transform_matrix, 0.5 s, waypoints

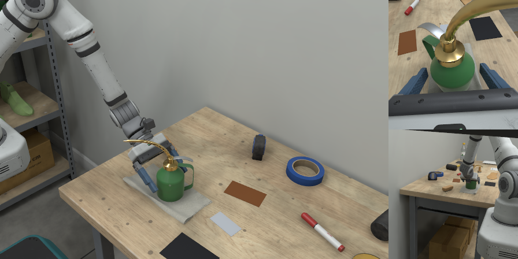R 349 -540 54, -2 -82 -57, -100 2 0, 102. Camera -229 -1118 781, 63 54 -57, 67 -74 4
matrix: -0.011 -1.000 -0.017 0.349 -0.572 0.020 -0.820 -0.540 0.820 0.001 -0.572 0.054; gripper: 0.102

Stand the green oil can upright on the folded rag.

matrix: -0.011 -1.000 -0.018 0.350 -0.572 0.021 -0.820 -0.474 0.820 0.001 -0.572 0.099
